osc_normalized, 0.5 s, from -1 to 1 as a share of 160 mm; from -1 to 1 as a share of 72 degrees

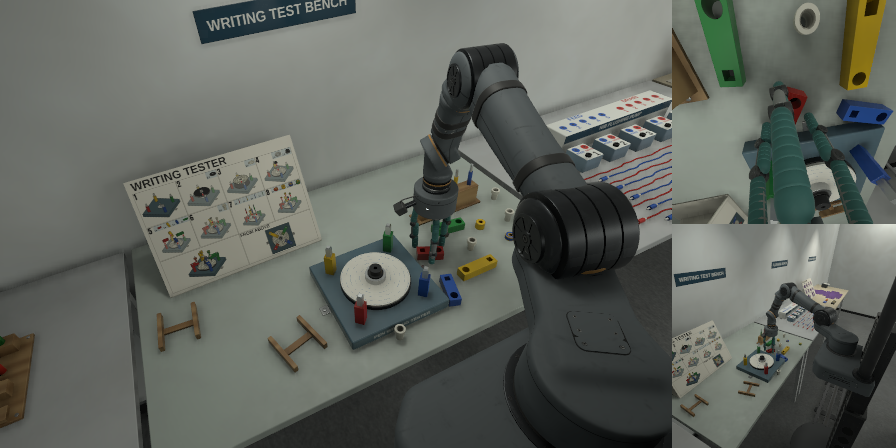R 574 -194 25, -1 0 -100, -83 -55 1, 65. Base. Camera -23 296 786, 70 -27 -66, -42 -90 -7

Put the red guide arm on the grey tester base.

[0.001, -0.003, -0.011, 0.000, 0.000, 0.000, 0.44, 0.000, 0.000, 0.000]
